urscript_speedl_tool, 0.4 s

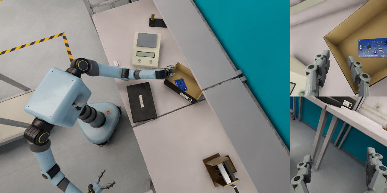R -281 1334 -202, 69 21 69, 71 -43 -57, 104. L 212 1148 589, 50 72 49, 30 38 -87, 41. Camera 2103, -1 95 31, 100 1 0

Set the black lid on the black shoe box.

speedl(in_tool([0.000, 0.000, 0.000, 0.00, 0.00, 0.00]), a=5) # right
rq_move(0) # right
speedl(in_tool([-0.040, -0.012, -0.018, 0.09, -0.23, -1.28]), a=5) # left
rq_move(154) # left
